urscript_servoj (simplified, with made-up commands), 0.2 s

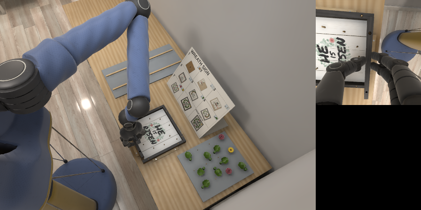R joints 82 36 135 143 69 -36 -18, 98 -513 74, 0 0 -100, -38 93 0, 7, tips 0 -16 175, 15 14 178, -15 14 177. Torso joints 843. Base. Camera -343 -615 1187, 50 -3 -87, -9 -100 -2
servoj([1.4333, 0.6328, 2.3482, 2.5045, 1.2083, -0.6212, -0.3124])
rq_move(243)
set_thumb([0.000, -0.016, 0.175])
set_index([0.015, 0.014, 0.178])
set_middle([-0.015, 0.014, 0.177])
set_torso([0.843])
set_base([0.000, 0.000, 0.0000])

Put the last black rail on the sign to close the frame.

servoj([1.4250, 0.6423, 2.3557, 2.5008, 1.2092, -0.6211, -0.3212])
rq_move(255)
set_thumb([0.000, 0.013, 0.161])
set_index([0.015, -0.009, 0.166])
set_middle([-0.015, -0.009, 0.167])
set_base([0.000, 0.000, -0.0003])
